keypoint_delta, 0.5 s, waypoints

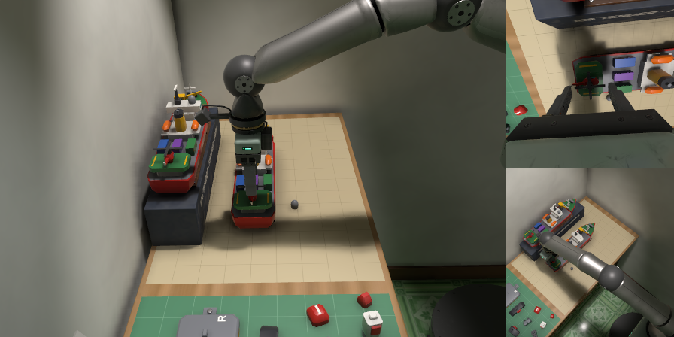R -32 528 759, 0 100 0, 3 0 100, 64. Camera 649, -3 55 83, 100 6 0

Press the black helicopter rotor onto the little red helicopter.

R500497500501501540499500460
